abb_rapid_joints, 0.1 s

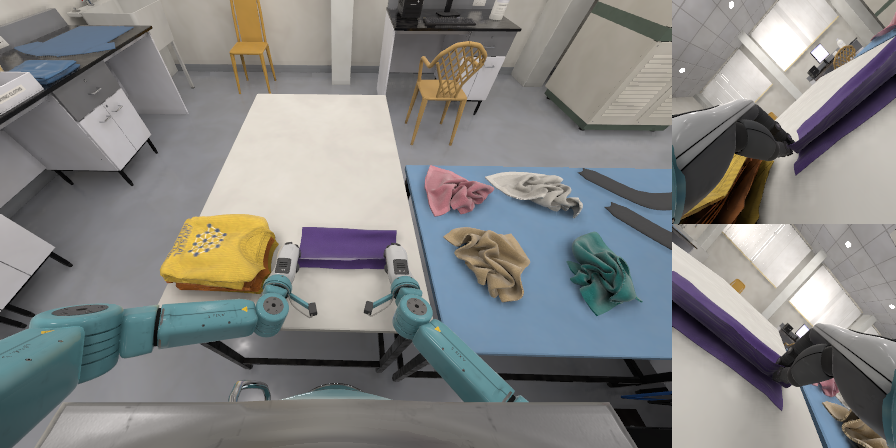R joints 2 15 -35 90 -63 -36 83, 481 -150 827, 58 -3 -81, 81 -3 58, 0, tips 14 42 125, 21 50 125, 5 51 125. L joints 39 29 -93 89 -43 -66 111, 483 114 830, 58 -2 -81, -81 4 -58, 0, tips 12 -47 124, 21 -48 125, 3 -49 124. Torso joints 397. Base. Head 0 52. Camera 116 0 1447, 62 0 -79, 0 -100 0
T_ROB_R: MoveAbsJ [1.6,14.9,-34.7,90.3,-63.2,-36.1,82.8], vmax, fine, tool0;
T_ROB_R: g_MoveTo 0.0;
T_ROB_R: Set_thumb [13.7,42.3,124.9];
T_ROB_R: Set_index [21.2,49.8,125.5];
T_ROB_R: Set_middle [4.6,50.5,125.1];
T_ROB_L: MoveAbsJ [38.8,29.3,-92.7,89.2,-43.4,-66.4,110.9], vmax, fine, tool0;
T_ROB_L: g_MoveTo 0.0;
T_ROB_L: Set_thumb [11.7,-46.9,123.6];
T_ROB_L: Set_index [21.4,-47.7,124.8];
T_ROB_L: Set_middle [2.6,-49.0,124.5];
Set_torso [397.0];
Set_base [0.0,0.0,0.0];
Set_head [0.0,51.9];

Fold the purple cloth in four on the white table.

T_ROB_R: MoveAbsJ [1.8,14.7,-34.5,89.8,-64.1,-35.8,83.6], vmax, fine, tool0;
T_ROB_R: g_MoveTo 0.4;
T_ROB_R: Set_thumb [19.2,79.1,105.5];
T_ROB_R: Set_index [18.4,25.3,112.9];
T_ROB_R: Set_middle [4.9,38.1,118.6];
T_ROB_L: MoveAbsJ [38.9,29.1,-92.6,88.6,-43.6,-66.0,111.4], vmax, fine, tool0;
T_ROB_L: g_MoveTo 0.5;
T_ROB_L: Set_thumb [19.7,-79.2,105.3];
T_ROB_L: Set_index [18.2,-25.4,112.6];
T_ROB_L: Set_middle [5.0,-39.1,118.6];
Set_base [0.0,0.1,0.0];
Set_head [-0.1,51.9];
